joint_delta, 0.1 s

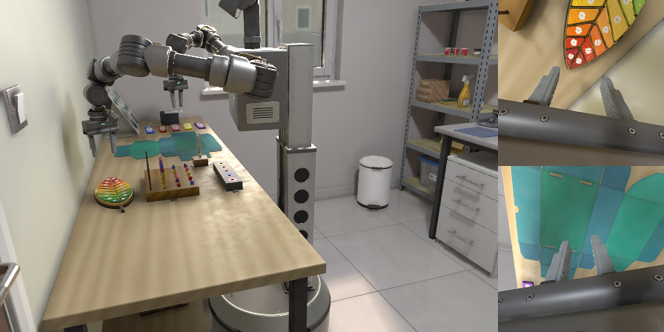R joints 141 63 -131 135 -80 19 -149, 364 -410 214, 0 0 -100, 83 56 0, 29. L joints 105 1 -117 66 -71 24 101, 615 73 136, 1 0 -100, 82 57 1, 59. Torso joints 702. Base. Camera 261 1428 515, -12 -94 -33, -99 14 -3

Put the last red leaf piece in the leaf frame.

R498500500499501498500500 L513530515551491493726540 T501 B500500500
